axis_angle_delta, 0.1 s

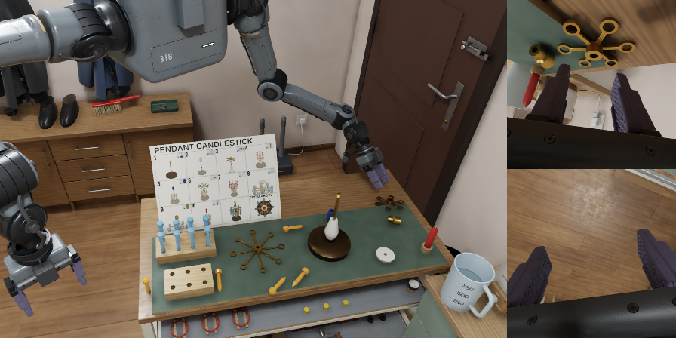R 366 -539 332, 0 0 -100, 0 100 0, 94. L 467 534 81, 72 0 -70, -11 99 -11, 46. Base. Camera 961 -558 1016, -57 53 -63, 67 75 2

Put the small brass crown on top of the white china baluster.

right position: 0.0 0.0 0.0
left position: 2.5 0.3 -2.3; rotation: -0.52 -0.85 0.00 1.1
base: 0.0 0.0 0.0
